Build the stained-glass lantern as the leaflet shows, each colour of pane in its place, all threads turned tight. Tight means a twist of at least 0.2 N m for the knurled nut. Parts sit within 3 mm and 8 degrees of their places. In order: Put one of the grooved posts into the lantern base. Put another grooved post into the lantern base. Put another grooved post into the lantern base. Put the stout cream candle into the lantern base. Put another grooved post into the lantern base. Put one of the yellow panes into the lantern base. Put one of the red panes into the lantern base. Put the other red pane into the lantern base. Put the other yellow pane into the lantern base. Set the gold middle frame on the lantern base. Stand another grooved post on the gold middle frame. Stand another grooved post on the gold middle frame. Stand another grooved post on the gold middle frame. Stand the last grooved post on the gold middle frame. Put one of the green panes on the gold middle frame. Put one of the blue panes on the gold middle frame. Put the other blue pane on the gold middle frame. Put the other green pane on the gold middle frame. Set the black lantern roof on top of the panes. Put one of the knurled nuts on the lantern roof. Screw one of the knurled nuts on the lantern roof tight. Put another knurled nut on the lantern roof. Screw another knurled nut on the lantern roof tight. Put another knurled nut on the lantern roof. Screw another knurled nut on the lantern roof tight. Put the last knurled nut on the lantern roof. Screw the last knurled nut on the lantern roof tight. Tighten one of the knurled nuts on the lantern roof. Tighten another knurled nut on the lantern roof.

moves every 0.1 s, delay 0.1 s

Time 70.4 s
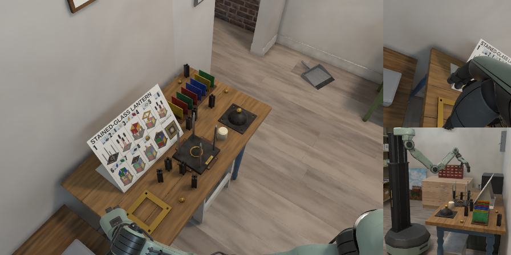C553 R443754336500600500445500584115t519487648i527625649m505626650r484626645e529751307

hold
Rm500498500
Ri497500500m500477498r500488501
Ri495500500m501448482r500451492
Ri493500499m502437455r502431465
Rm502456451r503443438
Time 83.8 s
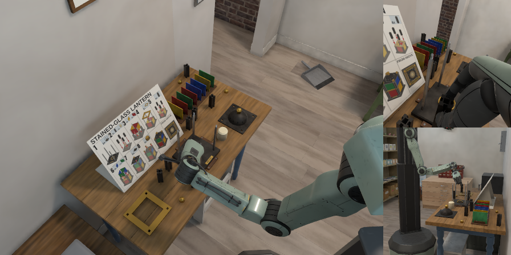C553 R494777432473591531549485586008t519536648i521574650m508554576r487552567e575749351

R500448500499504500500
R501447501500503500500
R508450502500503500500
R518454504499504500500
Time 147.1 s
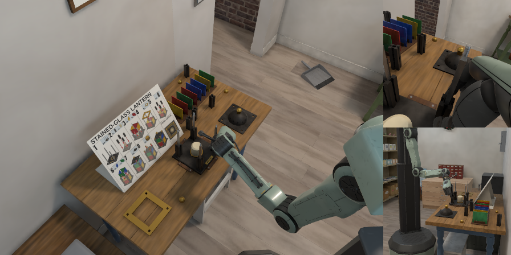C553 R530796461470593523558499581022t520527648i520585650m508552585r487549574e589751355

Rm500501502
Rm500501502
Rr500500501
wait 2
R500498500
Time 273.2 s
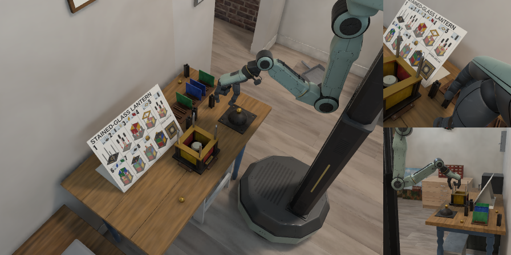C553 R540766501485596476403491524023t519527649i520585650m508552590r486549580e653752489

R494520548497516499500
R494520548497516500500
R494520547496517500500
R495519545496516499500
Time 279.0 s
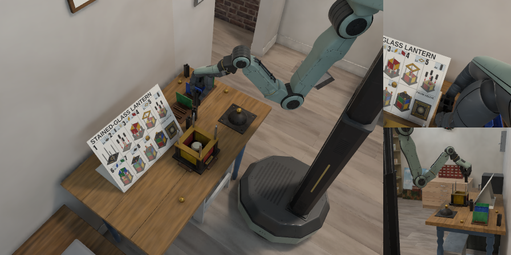C553 R508742485476593471422499562008t519536648i521573650m508553577r486551568e611750491

R496505491
R499503497
hold
Rt503515496m500501499r500501499
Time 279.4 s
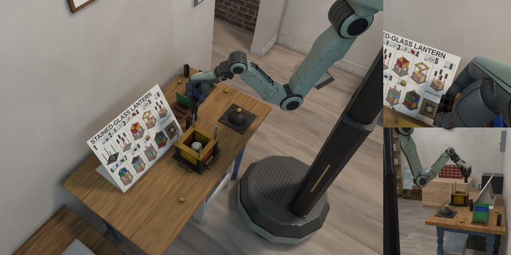C553 R506745479477592470421500561008t519536648i521573650m508553577r486551568e610749490

hold
R500500500
R499502499
R499504499500499500500
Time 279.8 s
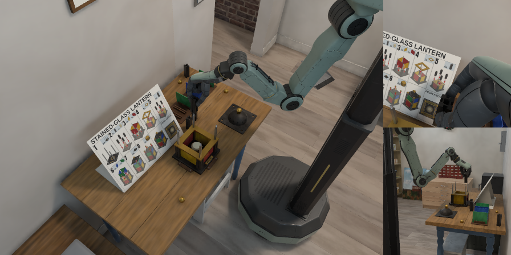C553 R506745479476592470420500561009t520536648i521573650m508554576r486552567e611749490

R499505499
R500505500
R500505500
R500505500
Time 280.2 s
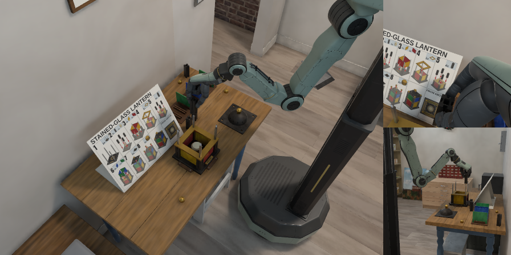C553 R505747479477592469420500560009t520536648i521573650m508554576r486552567e612750490

R500505500
R500505500
R500504500
R500502500
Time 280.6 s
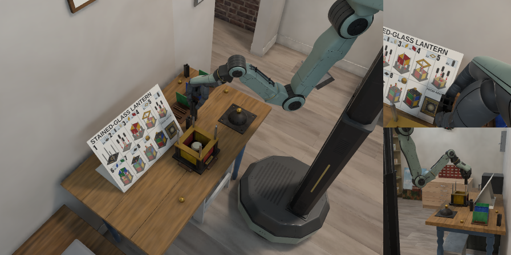C553 R505749479477592469420500560009t520536648i521573650m508554576r486552567e613750490

hold
hold
R501505500
R501511500
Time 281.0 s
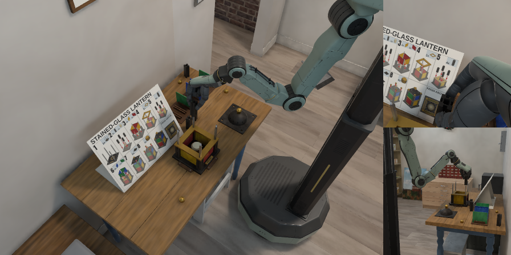C553 R505750479477592469420500560009t520536648i521573650m508554576r486552567e614750490

R500520500
R500528500
R500532500
R500533500
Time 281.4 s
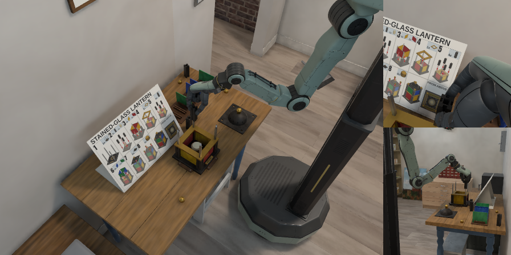C553 R505760479477592470420500560009t520536648i521573650m508554576r486552567e618751491

R500527500
R500520500
R500513500
R500508500
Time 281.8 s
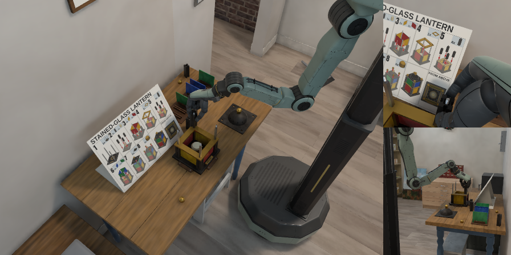C553 R505771479477592469420500560009t519536648i521573650m508554576r486552567e624752492

R500503499
R500501499
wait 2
Rt502508498i501493498
Rt500499500i500499500
Ri500501500
hold
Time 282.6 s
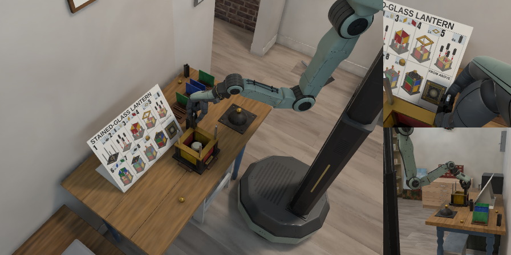C553 R505773479477592469420500560011t519534648i521575650m508554576r486552567e625752492

Rt500499500i500501500
hold
Rt500495500i499505500m500500501r500500501
Rt501492500i499511499m500501504r500498506
Ri499509499m500498508r500497508
Rt500497500i499505500m500498509r500497508
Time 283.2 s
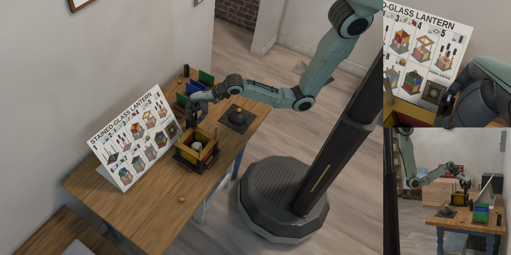C553 R505773479477592469420500560022t519528649i520583650m508555579r486550571e625752492

Rm500498508r500499506
Rm500500503r500500504
Rm499500503
Rr500500501
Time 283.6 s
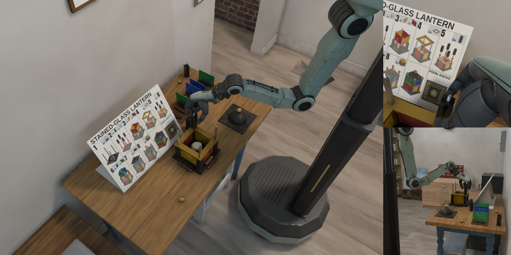C553 R505773479477592469420500560024t519526649i519586650m508552587r486548579e625752492

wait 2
R500495500m500501501r500500501
R500488501500501500500
R500476502500502500500
R500465505500503500500
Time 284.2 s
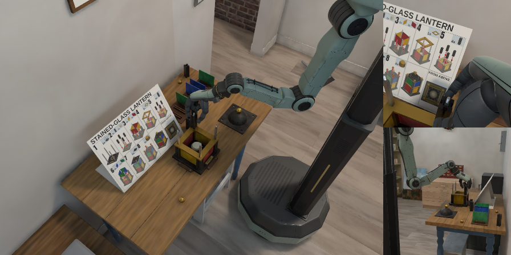C553 R505770479476592470420500560024t519526649i519586650m508552589r486548580e624752492

R499459512500504499500
R499458522500505499500
R499468535500505499500
R499482545500505500500
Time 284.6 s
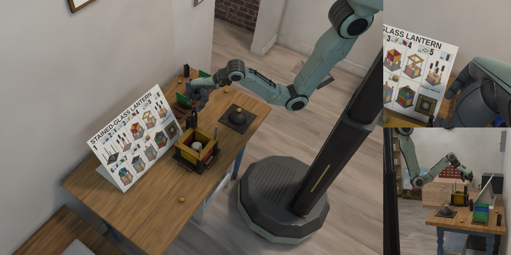C553 R505753485474592471424500565024t519526649i519586650m508552589r486548580e616751491

R499496550500505500500
R499507551500505500500
R498513550500505500500
R499517549501504500500
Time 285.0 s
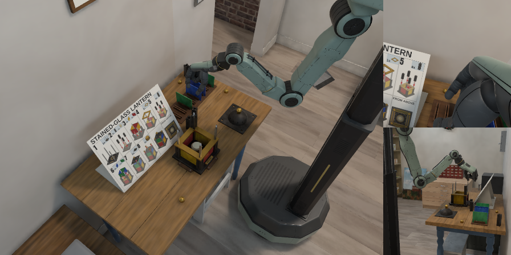C553 R504750506473592472429500571024t519526649i519586650m508552589r486548580e613750496

R499518549501504500500
R499518549500504500500
R499517549500504500500
R499518550501504500500
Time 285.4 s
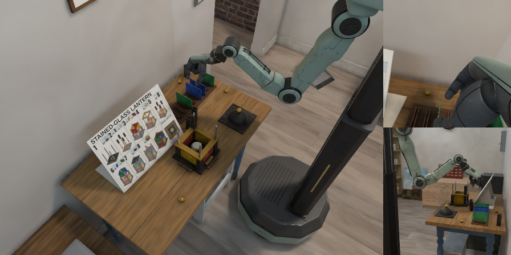C553 R503758528472592473433501575024t519526649i519586650m508552589r486548580e614750502

R499518550501504501500
R499518548501505501500
R499518549501505500500
R499517549501504500500
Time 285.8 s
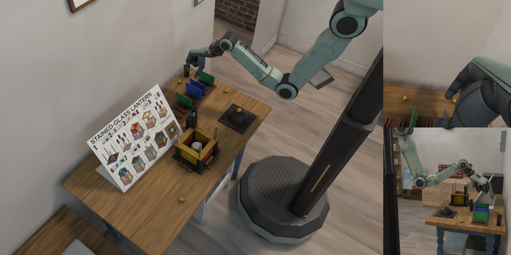C553 R503766550470592475438501578024t519526649i519586650m508552589r486548580e612749507

R499517549501504500500
R498518549501504500500
R498518549501504500500
R499517548501504501500
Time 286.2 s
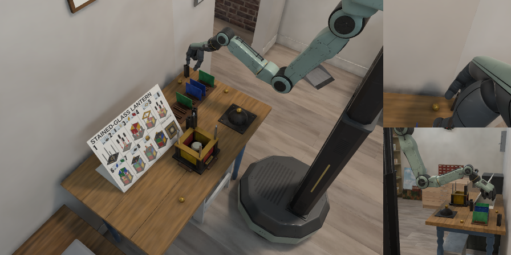C553 R502774572469592477442501582024t519526649i519586650m508552589r486548580e608746516

R499517547501505501500
R499518544501505500500
R499520533501504500500
R499521521501503500500
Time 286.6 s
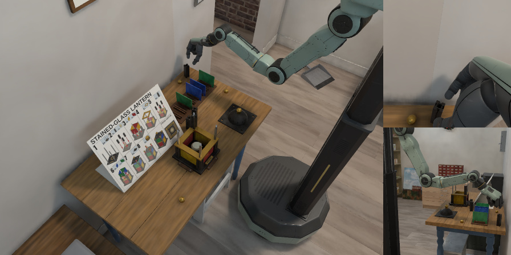C553 R502781593467592479447501585024t519526649i519586650m508552589r486548580e603741526

R499518510
R499512502
R500506499501501500500
hold
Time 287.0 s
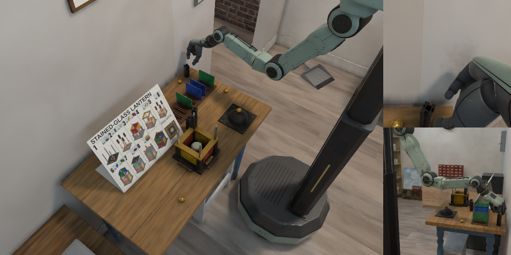C553 R501789599467592480449501586024t519526649i519586650m508552589r486548580e602740529

hold
hold
R497502498
R493505496
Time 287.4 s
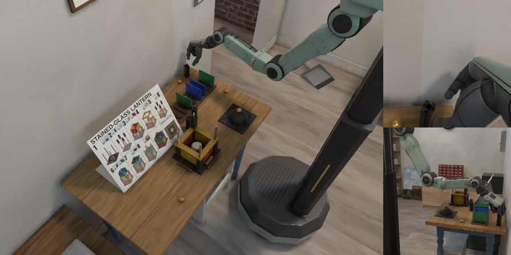C553 R501790599467592480450500587024t519526649i519586650m508552589r486548580e602740528

R489509494500499501500
R486513492
R488516493
R492516495
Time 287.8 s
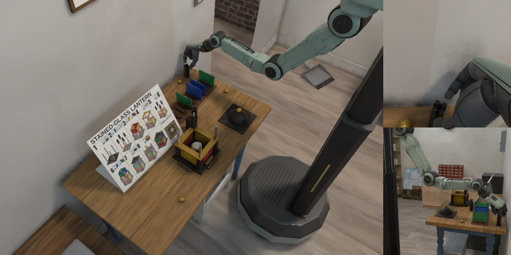C553 R496794596466592480449500586024t519526649i519586650m508552589r486548580e600739528

R497513498
R499508499
R500503500
hold
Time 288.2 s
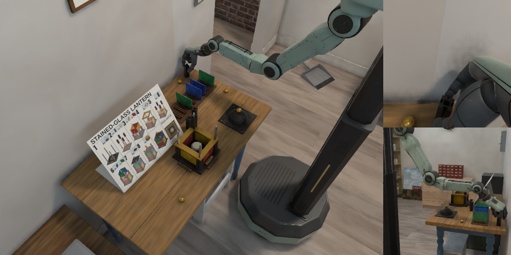C553 R495799595466592480449500586024t519526649i519586650m508552589r486548580e598738528

R500500500
Rt500503500i500497500
Rt500507500i501493500
Rt500509500i501490500
Rt500511500i501489500
Rt500510500i501489500
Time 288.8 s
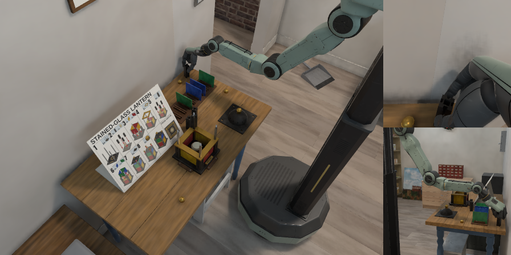C553 R495800595466592480449500586015t519533649i520580650m508553589r486548580e598738528

Rt500499500i500499500
Rt501504498i501494498m500500498r500500498
Rt502511496i502489496m500500496r500500496
Rt502515495i502487495
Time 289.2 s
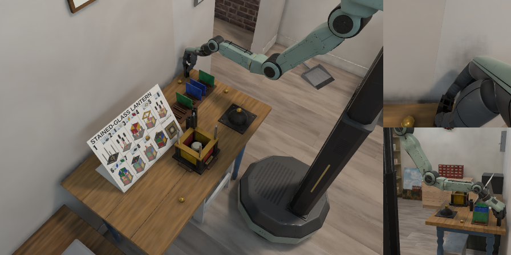C553 R495800595466592480449500586010t519535649i521575650m508553589r486548580e598738528

Rt501516496i502486496m500500496r500500496
Ri502486496m500500496r500500497
Rm500500496r500500497
Rt502515496m500500496r500501497
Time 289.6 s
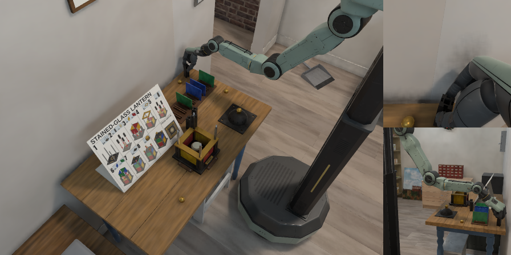C553 R495800595466592480449500586008t519537648i521574650m508553584r486548574e598738528

hold
Rm500500496r500501497
R500497499
R500492498500499500500m500500497r500501497
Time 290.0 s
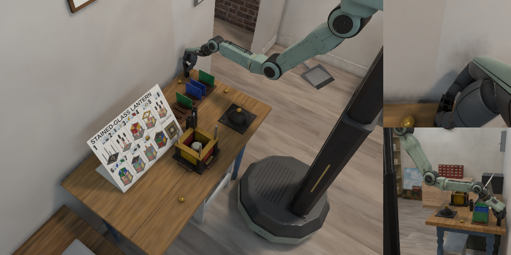C553 R495800595466592480449500586008t519537648i521574650m508553579r486550571e598738528

R500484492
R500475484500498500500
R499468476500497500500m500501499r500501499
R498463470500496500500
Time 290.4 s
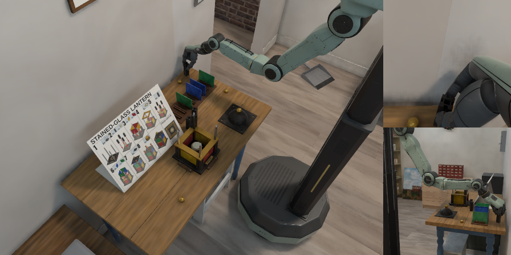C553 R494793592467592480448500585008t519537648i521574650m508553577r486550568e600740526

R498462466500496499500
R498463463500496499500
R498466460499496500500
R497468459499496500500
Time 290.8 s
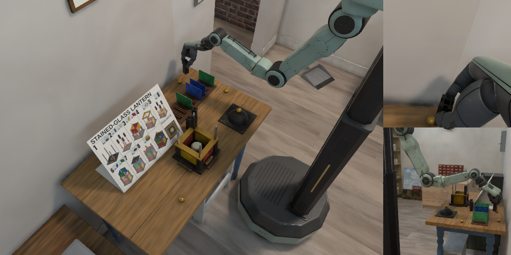C553 R494776577468592479443499582008t519537648i521574650m508554576r486551567e602743519

R497471457499495499500
R497474454499495500500
R497477453500496500500
R498479452500496499500
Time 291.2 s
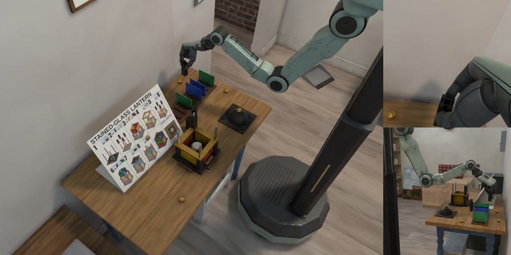C553 R493763558469592477439499579008t519537648i521574650m508554576r486551567e603745513

R498482451499496499500
R497484450499496500500
R496485449499495500500
R497486449499495500500
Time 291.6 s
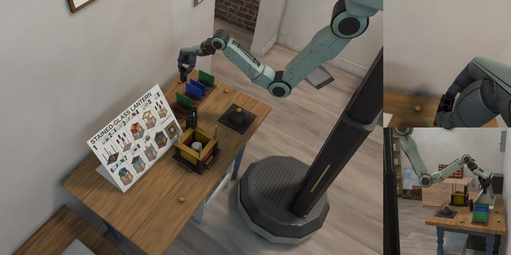C553 R492755536470592476435499576008t519537648i521574650m508554576r486551567e603746506

R497486449500496499500
R497486449500496499500
R497486450499496500500
R497486450499496500500
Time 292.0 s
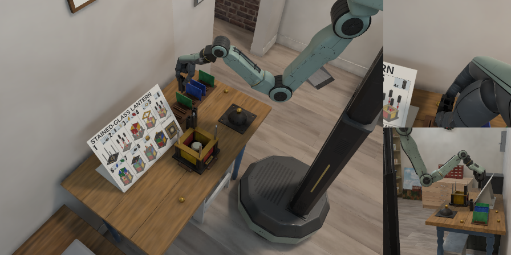C553 R491749513472593474430499571008t519537648i521574650m508554576r486551567e601746499

R497486450500496500500
R497487450500496500500
R497491449499496500500
R497494448499496500500
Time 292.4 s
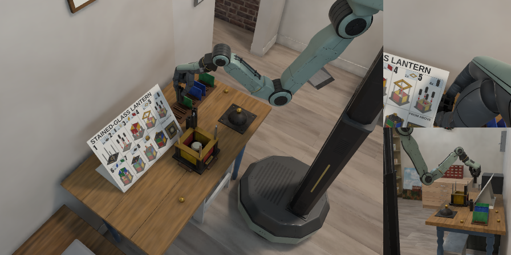C553 R490743491473592473426499568008t519537648i521574650m508554576r486551567e598745492

R497498449500496500500
R497502450500496500500
R498505456499497500500
R499505465499497500500
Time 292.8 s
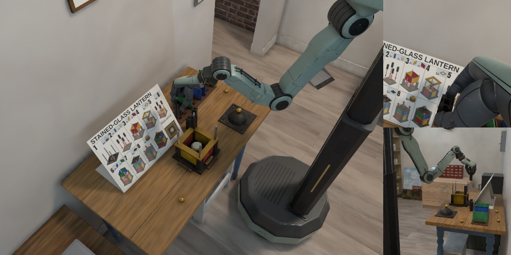C553 R488742468475593471423499563008t519537648i521574650m508554576r486551567e596743484

R499505474
R499503484
R500502492500499500500
hold
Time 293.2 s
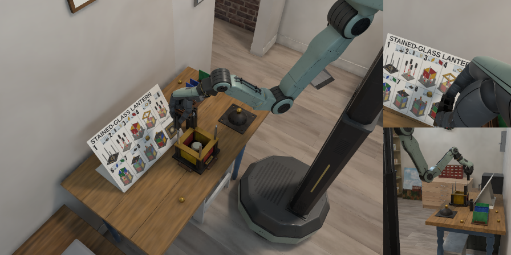C553 R488744455476592470421499561008t519537648i521574650m508554576r486551567e595742479

hold
hold
hold
R500500500
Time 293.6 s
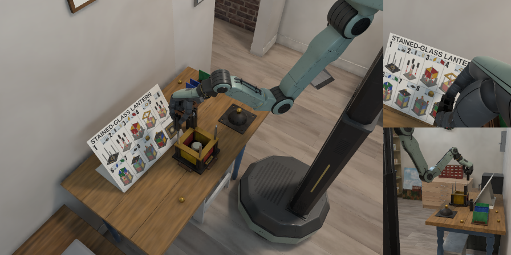C553 R488744455476592470420499561008t519537648i521574650m508554576r486551567e595742479

R500502500499499500500
R500504500
R500505501
R501505500
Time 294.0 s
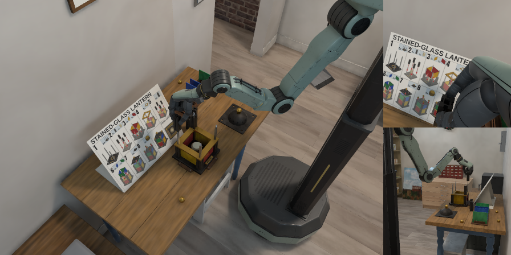C553 R488746454476592469420499560008t519537648i521574650m508554576r486551567e596743479

R501505500
R500505500
R500505500
R500505500
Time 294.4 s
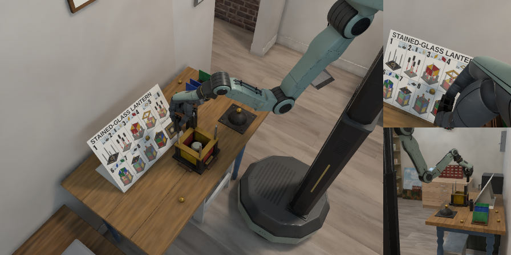C553 R488748454476592469420499560008t519537648i521574650m508554576r486551567e597743480

R500505500t503515496
hold
hold
R500504500
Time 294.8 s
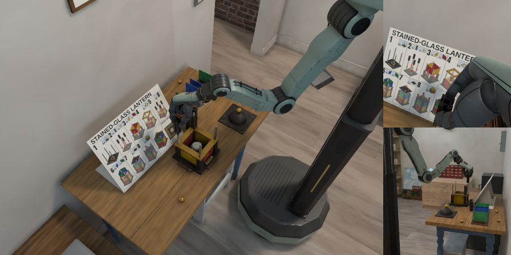C553 R488750454476592469420500560008t520537648i521574650m508554576r486551567e598744480

R500511500
R501521500
R501528500
R500532500
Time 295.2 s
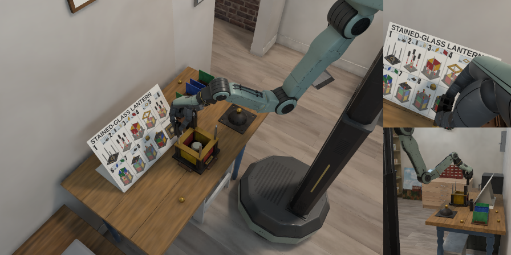C553 R488757454477592469420500560008t520537648i521574650m508554576r486551567e600745481

R500532500
R500526500
R500520500
R500513500
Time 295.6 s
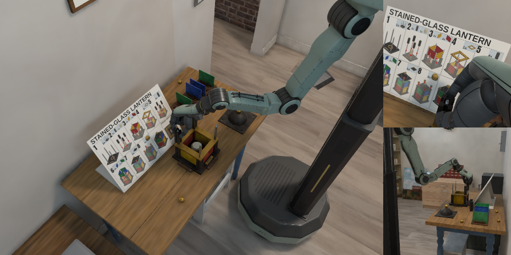C553 R488770454477592469420500560008t520537648i521574650m508554576r486551567e605747482

R501508500
R500504500
hold
hold
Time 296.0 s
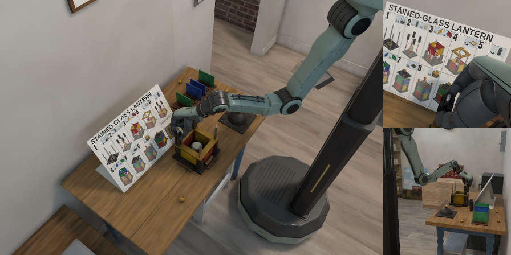C553 R488772454476592469420499560008t520537648i521574650m508554576r486551567e606747483

R500502500t501507498i501493498
Rt499500500i500499500
Rt500499500i500501500
hold
Rt500499500i500501500
Ri500501500
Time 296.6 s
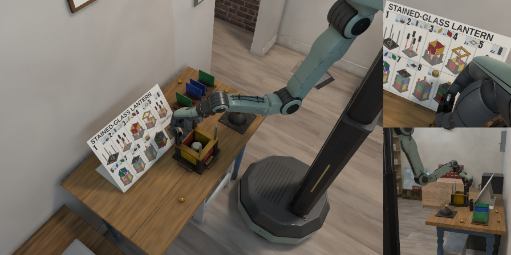C553 R488773454476592469420499560011t520535649i521576650m508554576r486551567e606747483

Rt500495500i499505500m500500501r500500501
Rt500492500i499508500m500501504r500498506
Ri499508500m500499508r500499506
Rm500498509r500499507
Rm500499507r500499506
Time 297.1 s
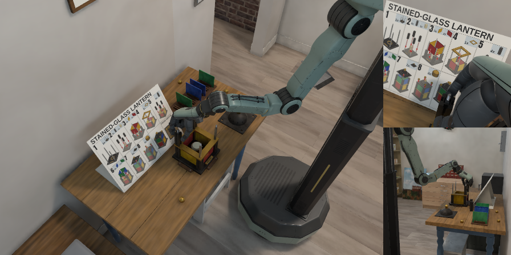C553 R488773454476592469420499560022t519528649i520584650m508554580r486550572e606747483

Rm500500503r500499505
Rm500500503
hold
Rm500500502r500500501
hold
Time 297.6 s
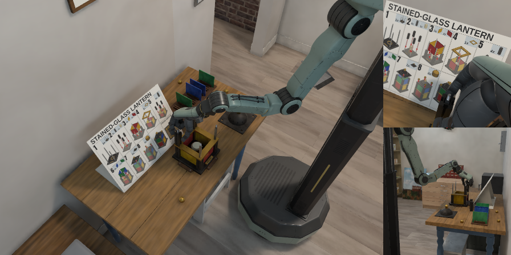C553 R488773454476592469420499560024t519526649i520586650m508552589r486549579e606747483

Rm500500501
R500497500
R500491500500499500500
R500481502501498499500
R501470505502497498500
